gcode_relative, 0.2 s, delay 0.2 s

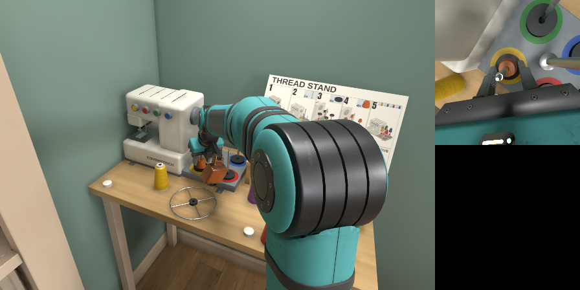R 526 -618 66, 29 -27 -92, -67 -74 0, 41. Base. Camera 164 133 632, 32 -80 -51, -92 -39 4

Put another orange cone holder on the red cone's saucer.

G91 G1 X-5.4 Y2.9 Z27.8
